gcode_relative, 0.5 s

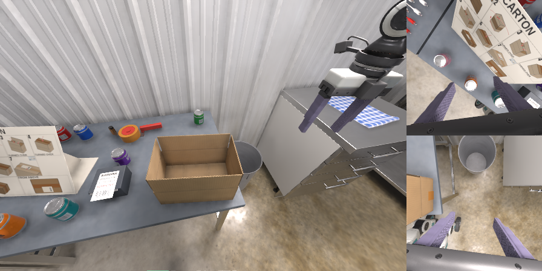R 460 -359 1083, 0 0 -100, 0 -100 0, 90. L 327 747 1064, 0 0 -100, 84 -54 0, 90. Base. Head 0 46. Camera 151 0 1364, 70 0 -72, 0 -100 0

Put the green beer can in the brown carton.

T1 G91 G1 X-0.4 Y-1.6 Z0.0 A0.0 B0.0 C-0.5 S90.1
T2 G91 G1 X1.9 Y-1.2 Z0.2
M100 (base) -2.8 0.2 -14.6
